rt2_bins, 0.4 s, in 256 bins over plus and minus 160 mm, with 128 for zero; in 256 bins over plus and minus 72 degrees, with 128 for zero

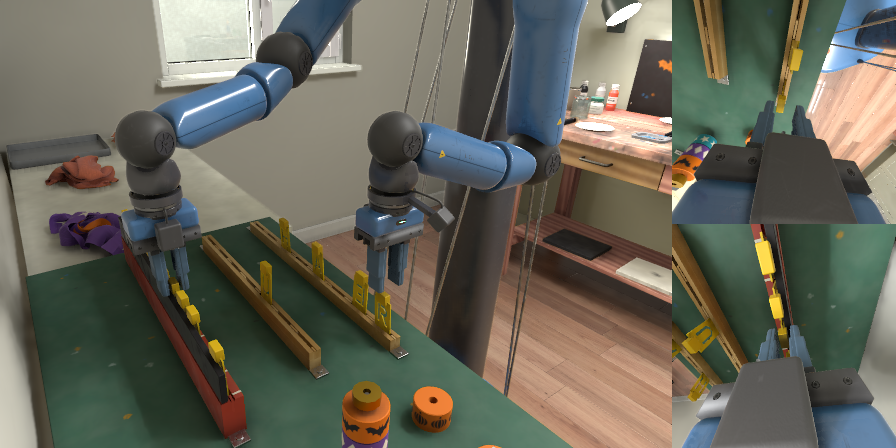R 625 45 121, -2 0 -100, 100 -1 -2, 19. L 342 211 118, 0 0 -100, -100 0 0, 29. Base. Camera 773 703 515, -51 -75 -42, -83 56 1

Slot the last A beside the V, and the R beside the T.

0 128 128 129 128 128 128 177 128 128 128 128 128 128 177 128 128 128
